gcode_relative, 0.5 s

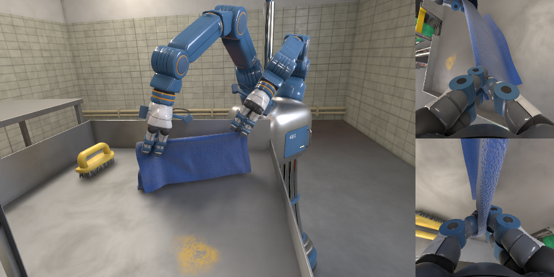R 241 -755 1056, -10 -29 -95, 95 -32 0, 0, tips 0 -14 116, 16 6 119, -17 6 119. L 326 -519 1076, -5 -70 -71, -71 52 -47, 0, tips 0 4 116, 17 -5 118, -19 -10 120. Camera 812 -989 1275, -77 56 -32, 60 80 -4

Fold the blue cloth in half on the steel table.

T1 G91 G1 X-0.8 Y-0.1 Z-27.2
T2 G91 G1 X-15.0 Y5.0 Z-31.0 A1.2 B4.0 C-0.2 S0.0
